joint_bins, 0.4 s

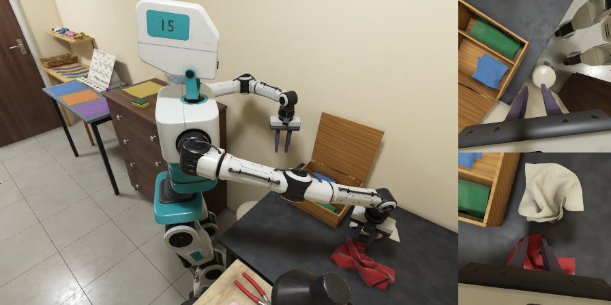R joints 79 25 -101 21 109 -70 -52, 649 -367 32, 11 12 -99, 71 -70 -1, 33. L joints 89 23 -84 94 89 -96 -33, 462 72 184, 0 0 -100, -98 22 0, 35. Torso joints 373. Base. Camera 42 -888 883, 14 81 -58, 98 -17 0

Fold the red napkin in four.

123 127 130 128 127 133 128 66 128 128 128 128 128 128 128 69 128 128 128 128
